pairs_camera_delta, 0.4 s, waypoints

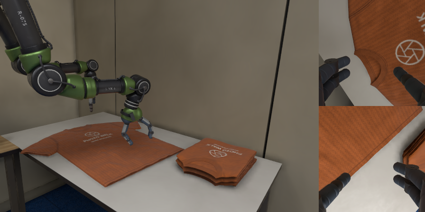R -83 140 991, 29 91 30, 93 -35 14, 71, tips 0 -45 146, 12 43 147, -12 43 147. L -415 -4 1398, -10 84 53, 19 54 -82, 72, tips 0 45 146, 12 -44 147, -12 -44 147. Base. Camera 510, 4 -97 -24

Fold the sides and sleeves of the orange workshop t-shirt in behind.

R: position x=-11 y=+8 z=-11 rotation rx=-1.0 ry=+17.3 rz=+9.4 grip=-19 thumb thumb_x=+0 thumb_y=+8 thumb_z=+0 index index_x=+0 index_y=-9 index_z=+0 middle middle_x=+0 middle_y=-9 middle_z=+0 | L: position x=-30 y=+18 z=-12 rotation rx=-3.4 ry=-16.3 rz=-5.3 grip=-19 thumb thumb_x=+0 thumb_y=-9 thumb_z=+0 index index_x=+0 index_y=+8 index_z=+0 middle middle_x=+0 middle_y=+8 middle_z=+0
